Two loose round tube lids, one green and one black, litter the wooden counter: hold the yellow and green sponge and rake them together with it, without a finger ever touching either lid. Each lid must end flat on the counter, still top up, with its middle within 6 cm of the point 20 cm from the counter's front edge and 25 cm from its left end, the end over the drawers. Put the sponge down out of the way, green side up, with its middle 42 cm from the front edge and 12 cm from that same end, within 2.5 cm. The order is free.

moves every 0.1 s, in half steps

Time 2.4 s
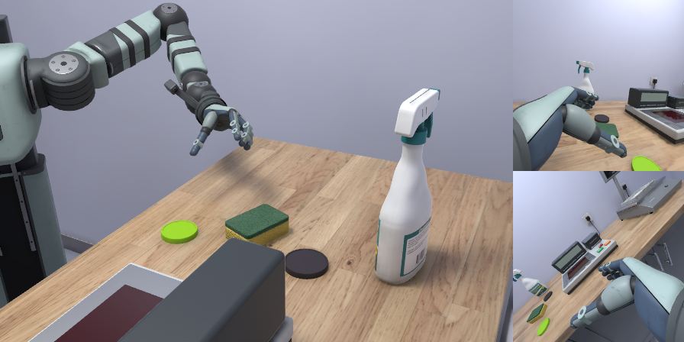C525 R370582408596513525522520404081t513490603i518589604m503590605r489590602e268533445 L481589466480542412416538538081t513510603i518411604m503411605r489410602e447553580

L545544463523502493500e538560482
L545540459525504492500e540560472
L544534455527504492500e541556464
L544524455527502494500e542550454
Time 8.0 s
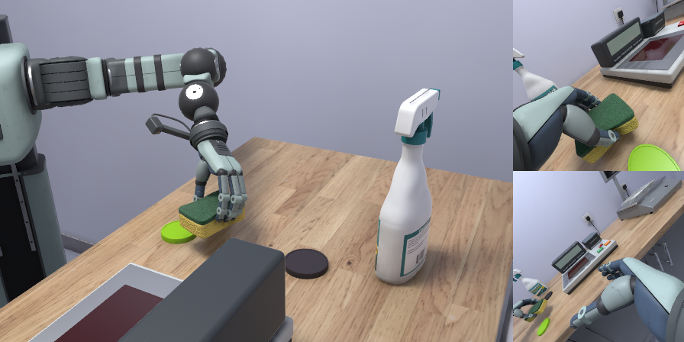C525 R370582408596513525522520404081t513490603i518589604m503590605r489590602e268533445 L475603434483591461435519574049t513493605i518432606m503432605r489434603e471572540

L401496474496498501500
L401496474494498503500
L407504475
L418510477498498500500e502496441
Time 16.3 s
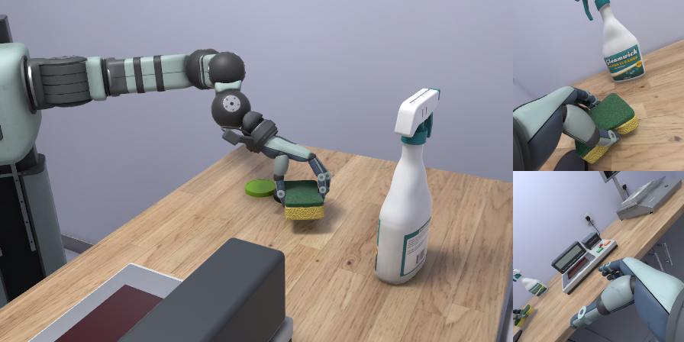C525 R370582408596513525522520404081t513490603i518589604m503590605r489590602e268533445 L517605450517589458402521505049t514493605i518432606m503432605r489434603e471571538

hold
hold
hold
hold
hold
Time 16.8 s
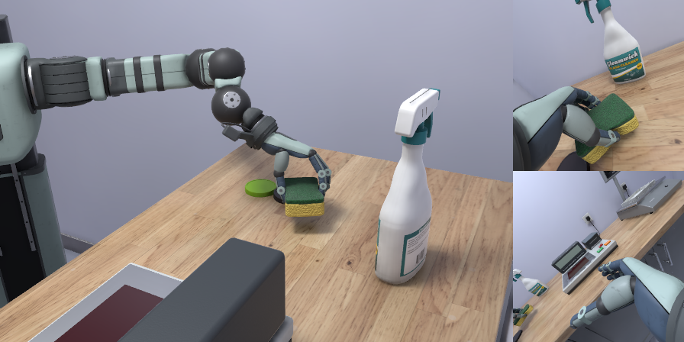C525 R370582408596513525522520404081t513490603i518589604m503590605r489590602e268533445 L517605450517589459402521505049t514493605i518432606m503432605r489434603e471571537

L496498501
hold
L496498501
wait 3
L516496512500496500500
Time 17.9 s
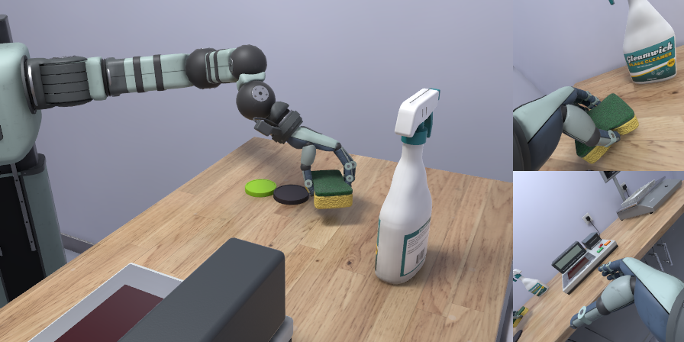C525 R370582408596513525522520404081t513490603i518589604m503590605r489590602e268533445 L532604458520590462402519495049t514493605i518432606m503432605r489434603e471571537

L588494548502482500500
L588494548502482500500
L588494548502482502500e503500465
L587494546502482502500e503500451
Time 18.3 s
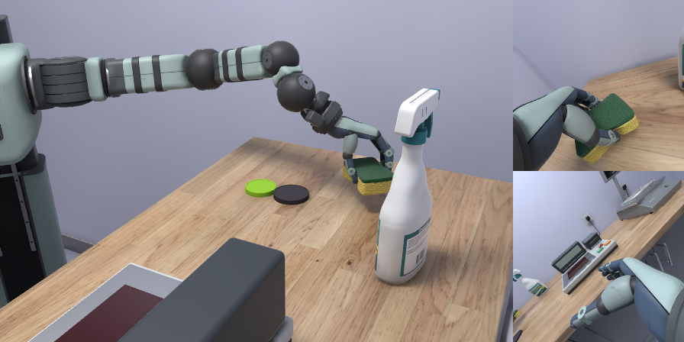C525 R370582408596513525522520404081t513490603i518589604m503590605r489590602e268533445 L552604468523591467403518482049t514493605i518432606m503432605r489434603e471570533

L585498544502484502500
L568500539500486500500
L553502531500490498500
L544502524500494498500
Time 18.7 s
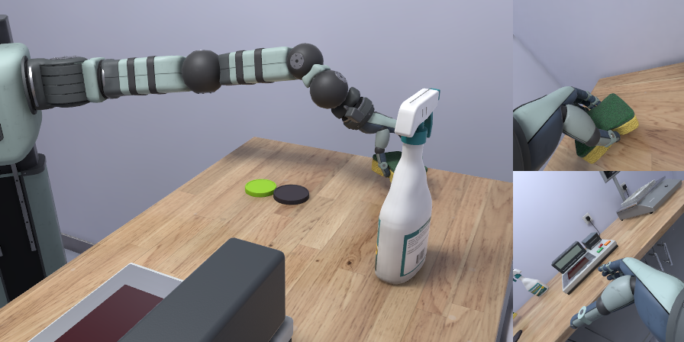C525 R370582408596513525522520404081t513490603i518589604m503590605r489590602e267533445 L567605475525592469405517474049t514493605i518432606m503432605r489434603e471568521

L533504518499496496500e485488423
L520514513501496496500e486500447
L514524514t499495500e497514478
L506530513t499499500i500498500m500497500r500499500e503524504
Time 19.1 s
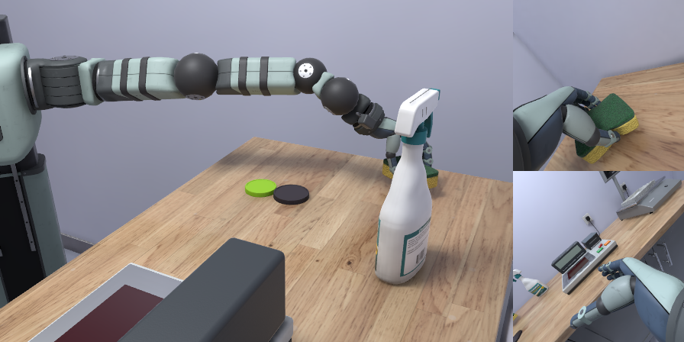C525 R370582408596513525522520404081t513490603i518589604m503590605r489590602e267533445 L572610477526592470406517472050t514493605i518431606m503432605r489434603e469568509

L501528510500498500500t499508501i500488501m500488501r500488501e503526510
L499516504t499515499i500484500m500481500r501481500e501518506
L496502501500500500500t500514498i500485498m500483500r501479499e500508502
Li500491498m500490499r500487498e500502498
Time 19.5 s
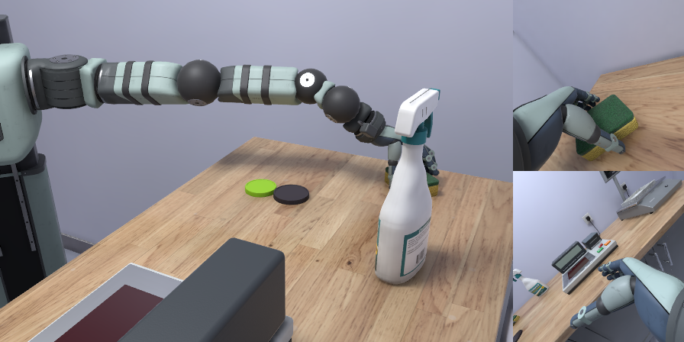C525 R370582408596513525522520404081t513490603i518589604m503590605r489590602e267533445 L573613478526592470406517472081t513508604i518414605m503413606r490413603e469571511

L494496501t500504499
hold
L494484501
L492466501e497480496
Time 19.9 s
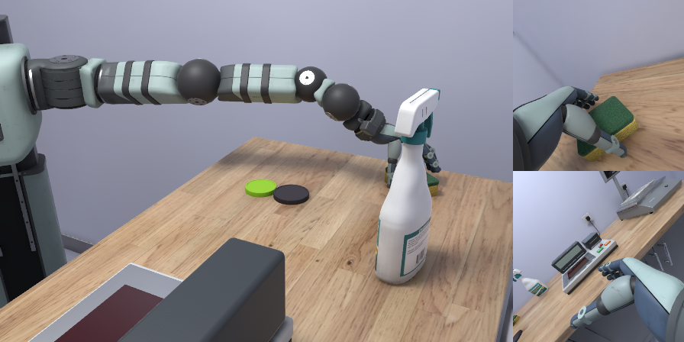C525 R370582408596513525522520404081t513490603i518589604m503590605r489590602e267533445 L572611478526592470406517472081t513511603i518411604m503411605r489410602e469571511

L488450504e497468494
L482438505e499468508
L473436508e509482545
L463446511500500502500e510498567
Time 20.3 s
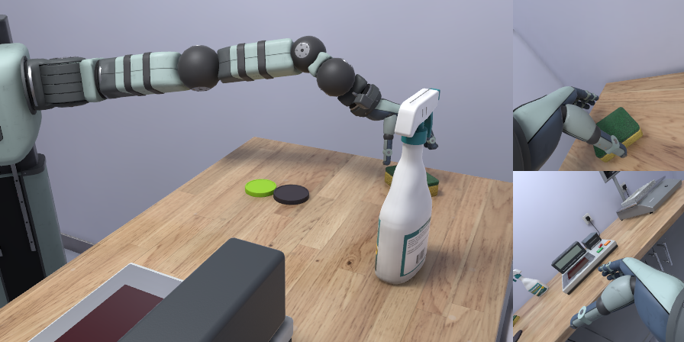C525 R370582408596513525522520404081t513490603i518589604m503590605r489590602e267533445 L569598478526592470406518472081t513511603i518411604m503411605r489410602e470565516

L458458514e509500561
L463462511e502502544
L471468508e502500526
L482482505
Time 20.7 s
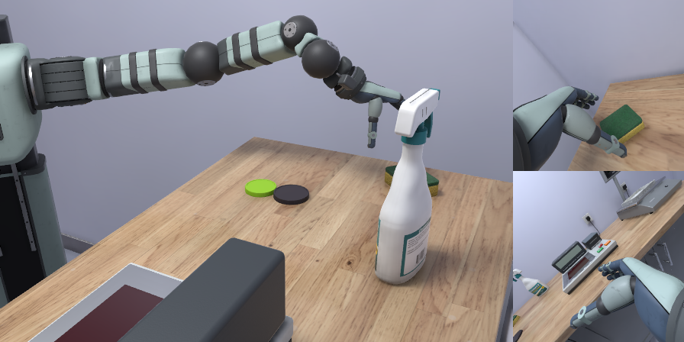C525 R370582408596513525522520404081t513490603i518589604m503590605r489590602e267533445 L562591481526592470406518472081t513511603i518411604m503411605r489410602e471566527

L492492501
hold
hold
hold
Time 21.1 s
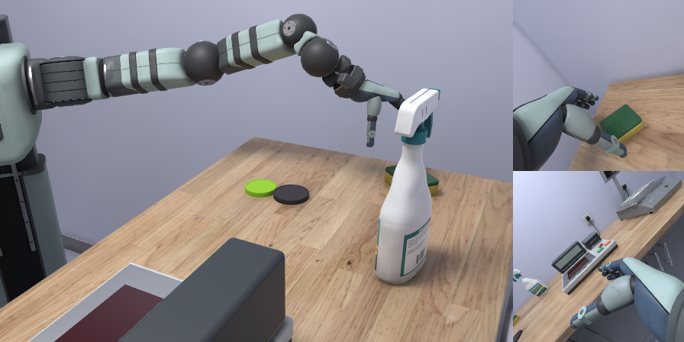C525 R370582408596513525522520404081t513490603i518589604m503590605r489590602e267533445 L562591481526592470406517472081t513511603i518411604m503411605r489410602e471566528

hold
L496496501
hold
hold
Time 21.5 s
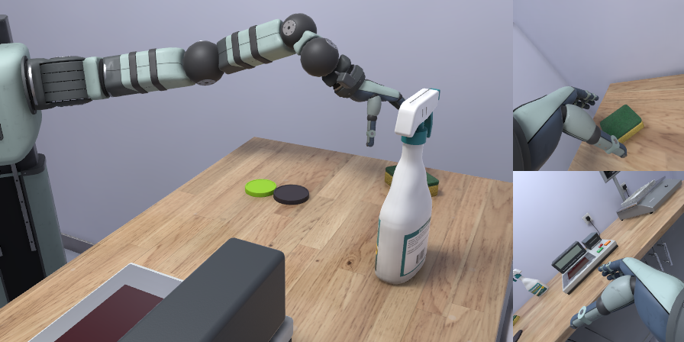C525 R370582408596513525522520404081t513490603i518589604m503590605r489590602e267533445 L562590481526592470406517472081t513511603i518411604m503411605r489410602e471566527

done
